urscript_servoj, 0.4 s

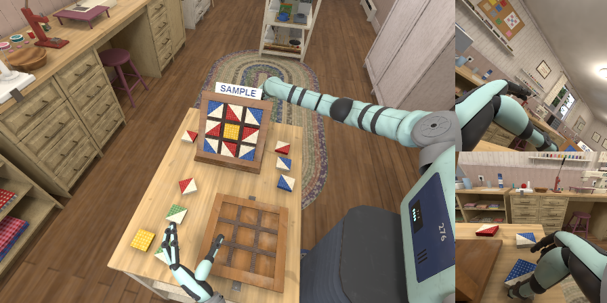R joints 49 50 -16 50 106 -57 20, 675 -388 43, 15 65 -74, 97 -22 0, 45, tips 13 0 105, 13 79 106, 5 36 62. L joints 25 60 -21 113 44 12 94, 537 189 254, 22 -97 14, -92 -25 -29, 81, tips 13 10 103, 18 -89 104, 3 -89 105. Torso joints 206. Base. Camera 430 315 705, 22 -59 -77, -92 -38 3
servoj([0.8473, 0.8649, -0.2770, 0.8676, 1.8493, -0.9991, 0.3515]) # right
rq_move(112) # right
set_thumb([0.013, 0.000, 0.105]) # right
set_index([0.013, 0.079, 0.106]) # right
set_middle([0.005, 0.036, 0.062]) # right
servoj([0.4408, 1.0542, -0.3683, 1.9637, 0.7691, 0.2108, 1.6321]) # left
rq_move(0) # left
set_thumb([0.013, 0.010, 0.103]) # left
set_index([0.018, -0.089, 0.104]) # left
set_middle([0.003, -0.089, 0.105]) # left
set_torso([0.206])
set_base([0.000, 0.000, 0.0000])

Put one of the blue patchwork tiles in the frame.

servoj([0.8438, 0.8253, -0.2634, 0.8056, 1.8474, -0.9734, 0.2802]) # right
rq_move(116) # right
set_thumb([0.013, 0.001, 0.105]) # right
set_index([0.013, 0.077, 0.105]) # right
set_base([0.000, 0.000, -0.0001])
